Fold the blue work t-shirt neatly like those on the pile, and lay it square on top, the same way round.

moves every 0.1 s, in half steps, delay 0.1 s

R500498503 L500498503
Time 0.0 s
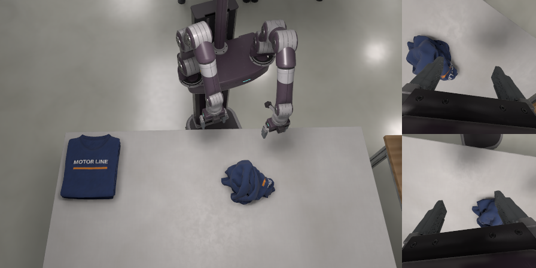C565 R509862436500600500594500534094e492747471 L581867427500600500594500534094e576760474

B500500495
B500500482
B500500464
B500500449
B500500439
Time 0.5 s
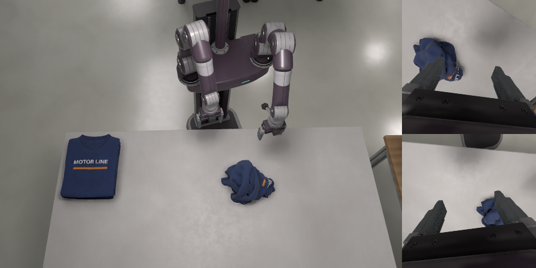C565 R503862438500600500596500527094e490747473 L574867423500600500596500527094e574760472

B500500434
B500500436
B500500444
B500500458
B500500475
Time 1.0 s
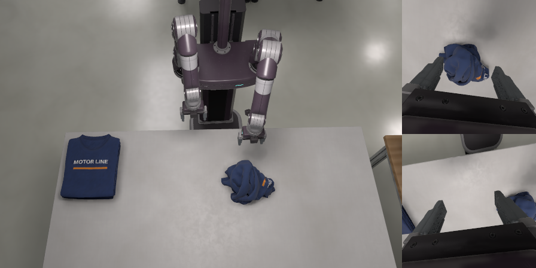C565 R484862444500600500600500505094e478747482 L549867414500600501600500505094e559760460

hold
hold
hold
hold
hold
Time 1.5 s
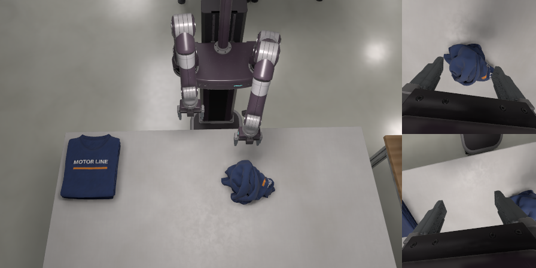C565 R483862445500600500600500503094e477747483 L548867413500600501600500503094e558760460

R503504498 L504500502
R507510490499498498496 L511500502497502500500
R513520478497494500500 L521504502493506500500
R519530469496490501495 L531506502491508502500
R527542455494488499500 L541508502488508501500
R534552445493486498495 L550508500486510501500
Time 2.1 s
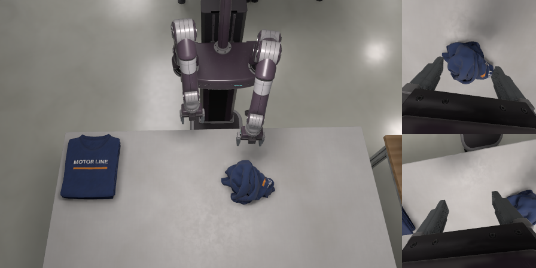C565 R486868439500600498600500508085e480752473 L553869413499600496600501499094e562759461

R536556441493484498500 L553510501484512502500
R536556441492484499495 L554512502484512502500
R537556438492484499500 L554510502484512502500
R537558438490484497495 L553510501484512502500
R537558438492484496500 L553510501484512502500
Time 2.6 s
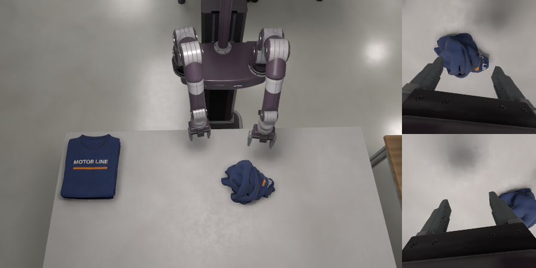C565 R495883422502600494598500522069e487766456 L567872413495598482599503488094e570758463

R535556439493484498495 L553510501484512502500
R537556438492484499500 L554510502484512499500
R537556438490486497495 L555510504484514499500
R535556439490486497500 L552510504484514502500
R533554441490484497500 L550510503484512502500
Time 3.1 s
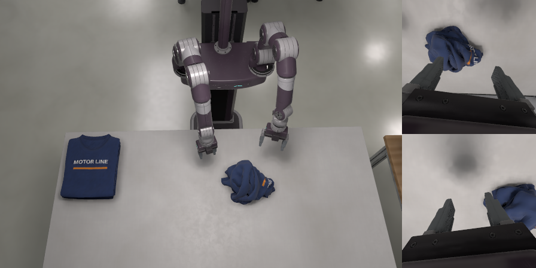C565 R505898406505599489594499535060e493783444 L581875412490594468597502476094e579764470

R529546449493486498500 L542508504487510499500
R524536458493490498497 L534506502490508500500
R514524472494492499500 L521504502493506500500
R508514484 L511502502
R504504492
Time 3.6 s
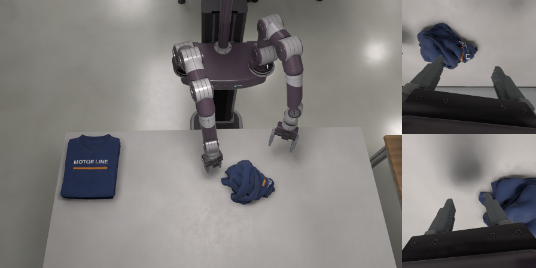C565 R511908395507599485590500544057e495793439 L590877412486591460595501469094e583770475

R502500499499500498500 L500498503499500498500
L500498503
hold
hold
R498498501
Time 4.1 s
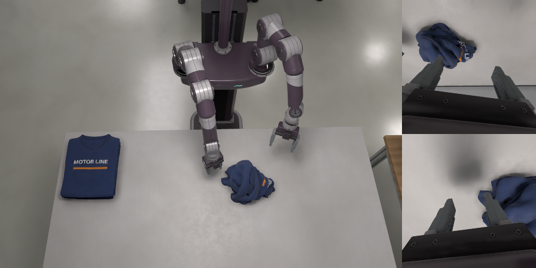C565 R512909394508599485589500545057e496795439 L591877412487591460595500469094e583770475

R497496502 L497498502
hold
R497496502
L498498504
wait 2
R500498500500496500500
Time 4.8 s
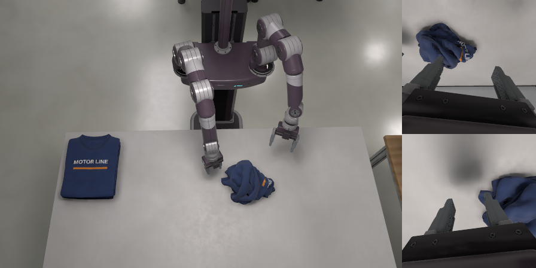C565 R512909394508599485589500545057e495794439 L591877412487591460595500469094e583770475

R500500500500494500500
R500500497500488500500
R502500496501482502500
R505502494502476503500
R508506491502470503500
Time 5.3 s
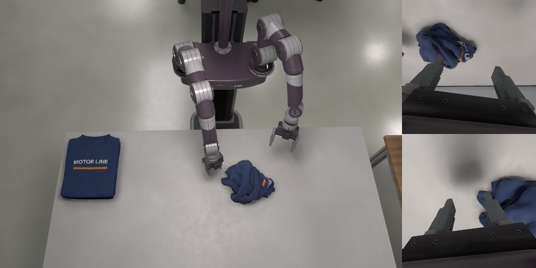C565 R513909393508599487583501556057e495796438 L591877412487591460595500469094e583770475

R510508490502466503500
R511508492502466503500
R512510493502468503500
R512514493502468503500
R512516493502468503500
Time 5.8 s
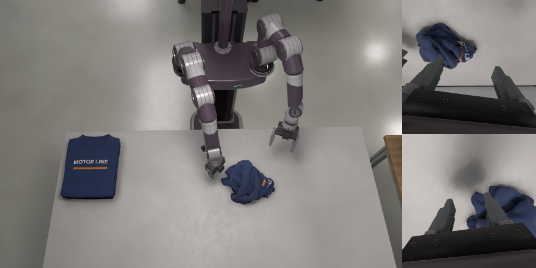C565 R515912390508599492564501577057e497800436 L591877412487591460595500469094e583770475

R512518493502468503500
R514520492501468504500
R515522494501468504500
R515524494501466502500
R514526495502466503500
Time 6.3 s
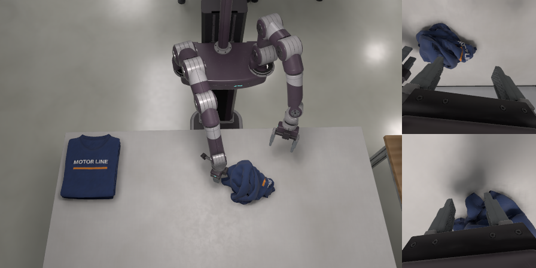C565 R520918388506600497535501593057e500811434 L591877412487591460595500469094e583770475

R514532495501470504500
R515538497502474506500
R515540497502478506500
R512538499499484506500
R507530500498490504500
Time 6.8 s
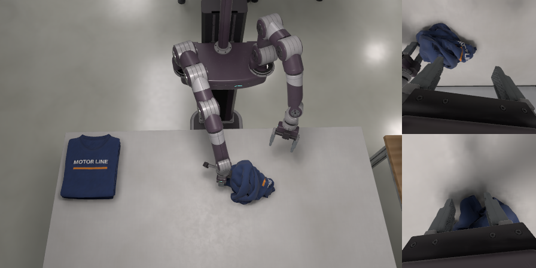C565 R524927386502600500514500599057e502822434 L591877412487591460595500469094e583770475

R504518499498494501500
R503506500
R500500503500500500500
hold
R498498501
hold
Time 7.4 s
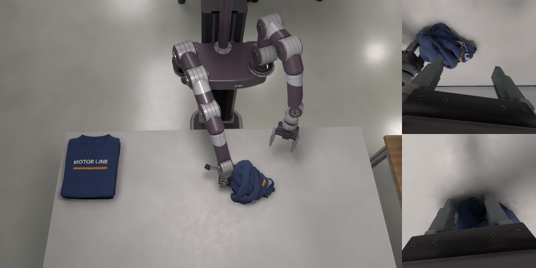C565 R525931386500600500511500599057e504829435 L591877412487591460595500469094e583770475

R498500501
R498502501
R497504502
R497504502
R498504501
hold
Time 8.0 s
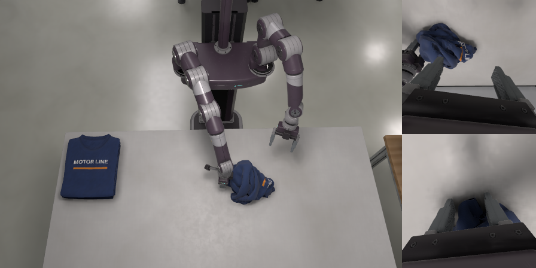C565 R525932386500600500511500599057e504830435 L591877412487591460595500469094e583770475

hold
R500504503500500500492
hold
R498502504
hold
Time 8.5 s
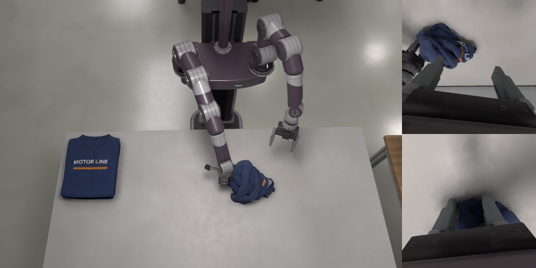C565 R525932386500600500511500599048e504830435 L591877412487591460595500469094e583770475

R498502501500500500490
hold
hold
hold
R498502504500500500490
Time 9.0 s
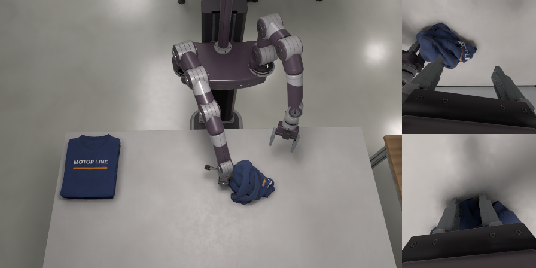C565 R525932386500600500511500599038e504830435 L591877412487591460595500469094e583770475

hold
R498504504
hold
R498502504500500500490
hold
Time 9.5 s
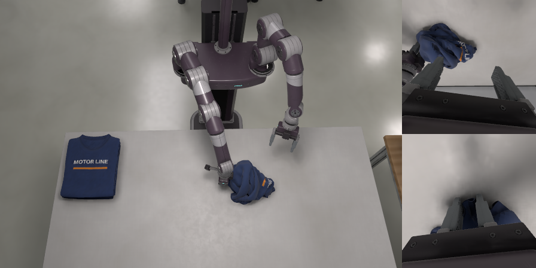C565 R525932386500600500511500599018e504830435 L591877412487591460595500469094e583770475

R499498498
hold
hold
hold
hold
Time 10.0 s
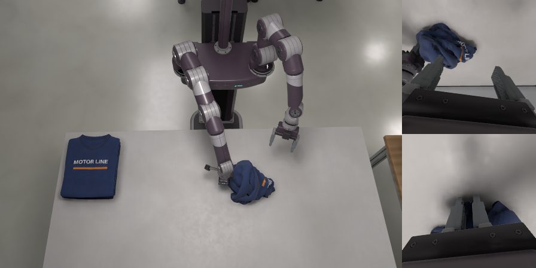C565 R525932386500600500511500599018e504830435 L591877412487591460595500469094e583770475

R500496503
R500496503500500500496
R498496501
hold
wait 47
R500498503500500500496
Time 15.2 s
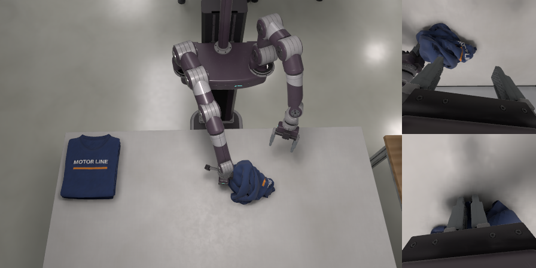C565 R525931386500600500511500599014e504830435 L591877412487591460595500469094e583770475

hold
hold
hold
R497498502499500498497
hold
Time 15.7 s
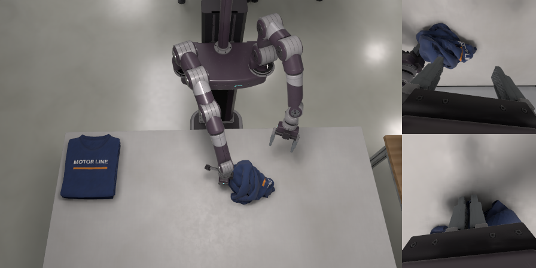C565 R525931386500600500511500599006e504830435 L591877412487591460595500469094e583770475

R498498501
hold
R498498501500500500497
hold
hold
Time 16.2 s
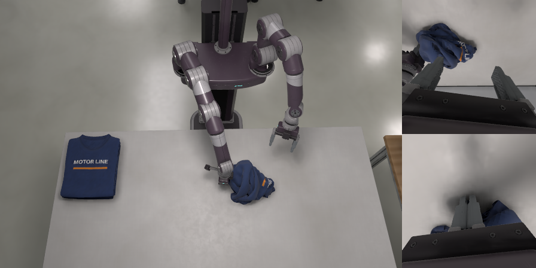C565 R525931386500600500511500599005e504829435 L591877412487591460595500469094e583770475

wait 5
R495492504
R494484505500502500500 L498496504
R488470504499504498500 L498494504498502501500
R484456505500508497500 L499494506496502501500
R479440505500510497500 L498492507496502501500
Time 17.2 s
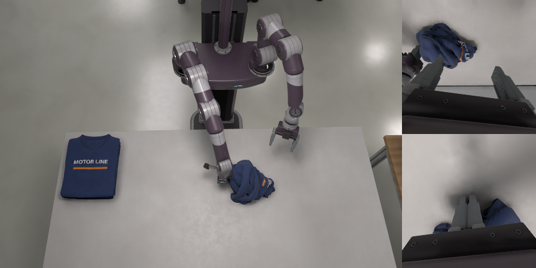C565 R523926386502600499514501599005e502822434 L591877413486590459595500468094e583770477

R476428508500510497500 L497490510496504501500
R476422508499512496500 L497488510496504501500
R480420510501512494500 L496488508496502501500
R488420511500512493500e489456506 L494488509494504502500e500494507
R496420511497512490500 L494488509494504502500
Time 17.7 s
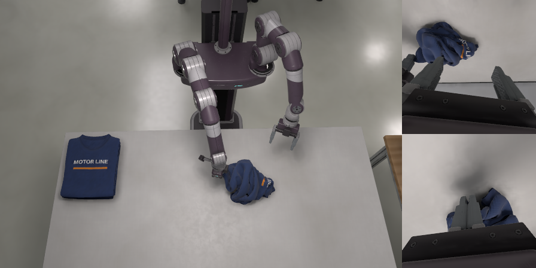C565 R518909388505600498523501597005e499805435 L591875414484588456594500466094e582770480

R498420511493514488500 L493488510495504504500
R501418512492514486500 L493488510495504504500
R501420512494512485500 L491488512494504502500e498494511
R501418512494512485500 L491486512494502502500e498490511
R501418512495514486500e487460517 L491486512494502502500e497492512
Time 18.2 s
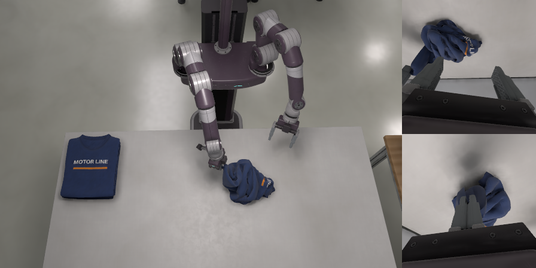C565 R518888391517598490534503594005e494786443 L589872416480585452593500462094e582769483

R503420510493514488500 L491486514494504502500e498494514
R504418512492514486500e491470524 L491484514495504504500e498490511
R504416512492512486500 L489484513495504504500e499486506
R502418513492512486500e489472526 L489486513494504502500e501486504
R503416510492512486500e489478526 L489484513494504502500e501484504
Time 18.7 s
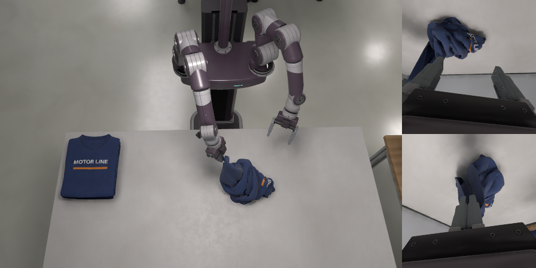C565 R519867393527594481546505589005e489771454 L587868419477582448591500459094e581766486

R503418510494514485500e489484528 L488486514495504504500e501486504
R503416510491514484500 L489486513495504504500e501488504
R503416510491514484500e489478533 L489486513494504502500e501488504
R503416510492514486500e490486527 L489486513494504502500e501488504
R502416509492514486500 L489488513495504504500e501490504
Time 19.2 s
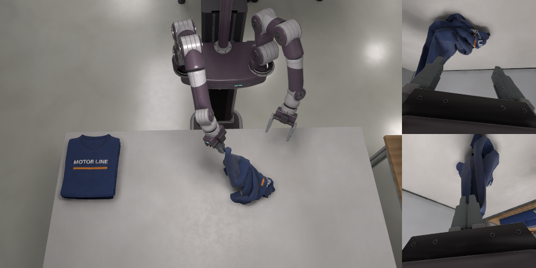C565 R520846395536589471557503582005e484761468 L584865422473579445590500456094e581762488

R502416509492514486500e491482532 L488486511494504505500e501490504
R500416507492512486500e493490525 L489486513492504503500e499490506
R500416507492512486500e492494526 L490488510494502502500e499492506
R500416507489512486500 L492488509495502504500e501494504
R499416506488512487500 L492488509495504504500e501494504
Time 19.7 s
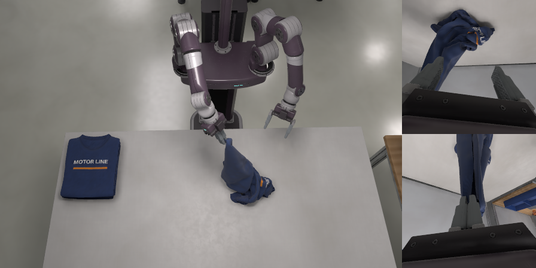C565 R521824397543581461566501575005e480755481 L582862425470575441589500454094e581760490

R499416506488508487500e493488525 L491490512494504502500e501494504
R498416504487506485500 L491490512
R498416504485504486500e492430526 L492490509497502502500e495496506
R498414504485504486500e493428528 L493490508495504504500e502496503
R498414504485506486500e495462516 L493492508e504494499
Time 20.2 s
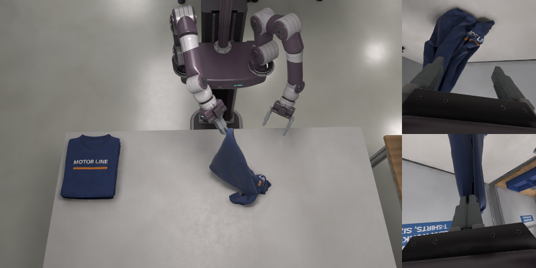C565 R521801398551569448571501570005e477743493 L580859427466572439587500451094e581758492

R500412503485506486500 L493490508497502502500e503492500
R498414504483504487500 L493490510495502504500e502494503
R496412505483504487500e495498521 L493490510495502504500e504496502
R498416504485504486500 L493490508497502502500e503494500
R500414503484506485500e497500517 L493490508497504502500e503494500
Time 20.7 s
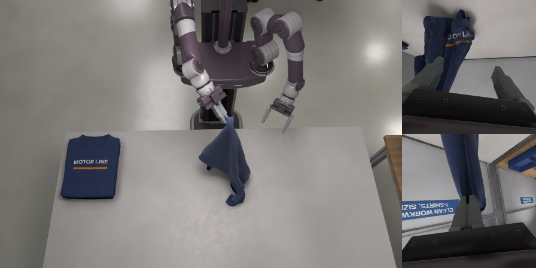C565 R520780399555556438574502568004e476741500 L578857429464569437586500450094e581756492

R498414501484506485500 L493490508497504502500e504494499
R497414502485506486500e496500515 L493492508495502504500e504496499
R497414502483504487500 L495492506495502504500e504496499
R498414504483504487500e498504511 L493492508497502502500e504496499
R497412502485504486500 L495490506496502501500e504494499
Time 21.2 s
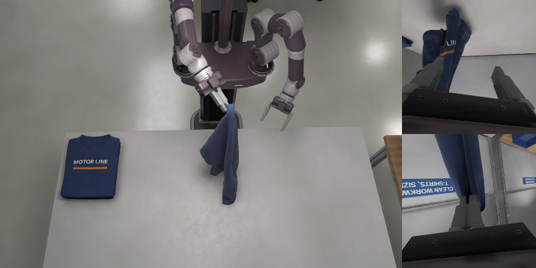C565 R520756399558539429577502564004e474741508 L577855431460566436585500447094e582755492

R497414502485506486500e499500506 L493492508495502504500e506496498
R497414502484506485500 L494492505495504504500e506498495
R497416502484504485500 L494494505e505498496
R497428502486504488500e500496503 L495494504497502502500e506496495
R498444501488504491500e500502503 L496496505e508496494
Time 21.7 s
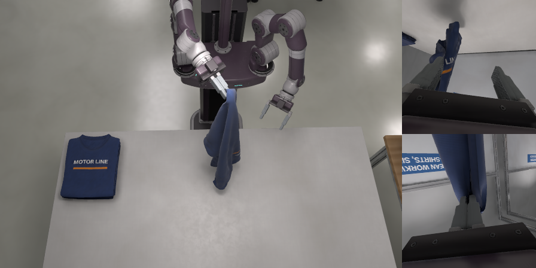C565 R519735400559523423579500561004e474740510 L576853432457562435584500446094e584754491

R498460501492502493500 L498496504498502501500e506496495
R498474501495502496500 Le505498496
hold
R498496501
L498498501
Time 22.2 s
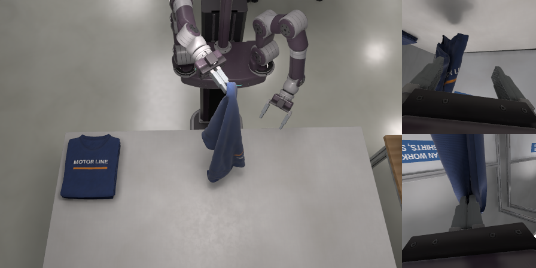C565 R519729400559518421580500560004e474740510 L575853432457562434583500445094e585753491

hold
hold
hold
hold
R498498501499500498500
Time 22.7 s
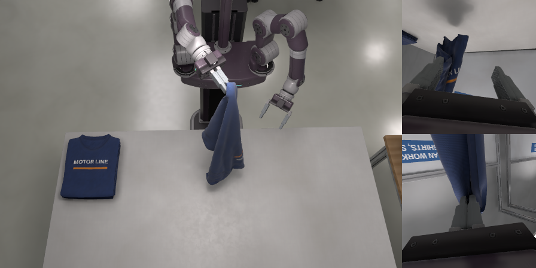C565 R519729400559518421580500560004e474740510 L575853432457562434583500445094e584753491

hold
hold
hold
R500498503
hold
